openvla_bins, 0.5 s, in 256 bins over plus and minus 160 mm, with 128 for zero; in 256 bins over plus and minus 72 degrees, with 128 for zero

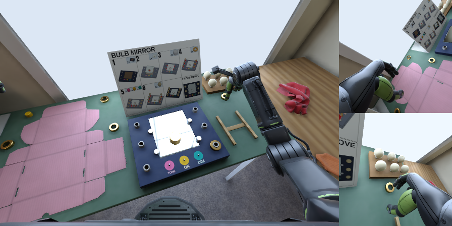R 292 -97 719, -1 63 78, 39 -71 58, 54, tips 15 13 124, 24 81 125, 7 81 125, -10 40 66, -21 39 60. L -481 -45 375, 1 62 79, -20 77 -60, 45, tips 15 -17 125, 23 -76 126, 6 -77 126, -10 -40 66, -22 -39 59. Base. Head 0 52. Camera 577, 0 -62 -79

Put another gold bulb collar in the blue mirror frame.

142 115 165 128 146 150 141 128 128 128 128 128 128 128 128 128 128 128 128 128 128 128 128 128 128 128 128 128 120 128 128 128 128 128 128 128 128 128 128 128 128 128 128 128 128 128 128 128 128
